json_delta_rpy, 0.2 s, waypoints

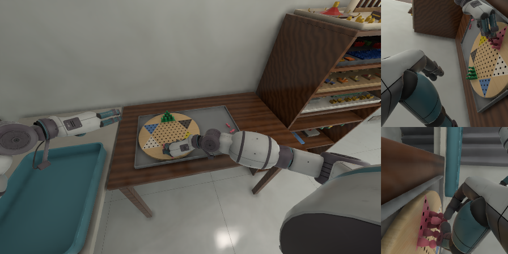R 645 -139 67, 82 17 -54, -15 99 8, 0, tips 25 44 133, 27 72 135, 8 56 78. L 730 112 266, 72 -24 -66, 12 97 -22, 119, tips 21 14 152, 30 -130 154, 6 -130 154. Base. Camera 187 -35 685, 62 -30 -72, -44 -90 0

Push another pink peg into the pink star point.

{"right": {"position": {"x": -0.9, "y": -1.8, "z": 0.0}, "thumb": {"thumb_x": 0.7, "thumb_y": 4.2, "thumb_z": -2.0}, "index": {"index_x": 0.5, "index_y": -4.0, "index_z": -2.0}, "middle": {"middle_x": 0.0, "middle_y": 0.0, "middle_z": -0.1}}, "left": {"position": {"x": 0.6, "y": 0.1, "z": 0.4}, "rotation": {"roll": -0.1, "pitch": 0.1, "yaw": 0.4}, "thumb": {"thumb_x": 0.0, "thumb_y": -0.1, "thumb_z": 0.0}, "index": {"index_x": 0.0, "index_y": 0.1, "index_z": 0.0}, "middle": {"middle_x": 0.0, "middle_y": 0.1, "middle_z": 0.0}}, "base": {"forward": 0.4, "left": 0.0, "turn_left": 0.0}}
